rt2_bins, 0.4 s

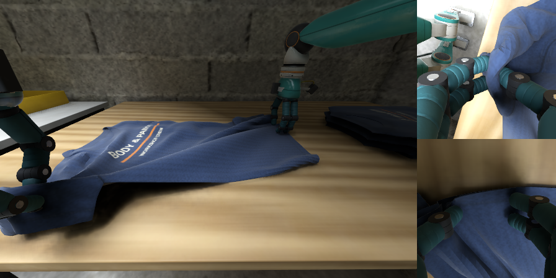R 632 -235 21, 0 1 -100, -100 0 0, 47, tips 0 -33 146, 12 31 147, -12 30 147. L 289 193 80, -12 -3 -99, 96 25 -12, 3, tips 0 18 145, 12 -2 146, -12 -2 145. Base. Head 0 28. Camera 195 0 200, 88 0 -47, 0 -100 0

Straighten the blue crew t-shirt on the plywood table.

0 115 128 155 128 128 128 159 128 129 128 128 129 128 128 129 128 125 128 116 128 128 128 255 128 128 128 128 128 128 128 128 128 128 128 128 128 128
